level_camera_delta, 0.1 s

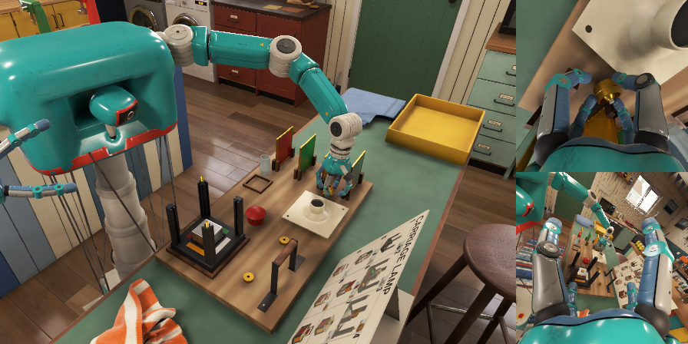R -340 354 499, 71 7 70, 66 26 -70, 126, tips 0 -73 123, 72 0 123, 0 72 123, -72 0 123. L 237 715 869, -5 100 -5, -59 -7 -80, 35, tips 0 28 123, 29 0 123, 0 -20 121, -34 0 124. Camera 1628, 1 60 80, 100 -2 0

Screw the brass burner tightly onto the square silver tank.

R500500500 L499503500500500500503t500500500i500500500m500496502r504500500
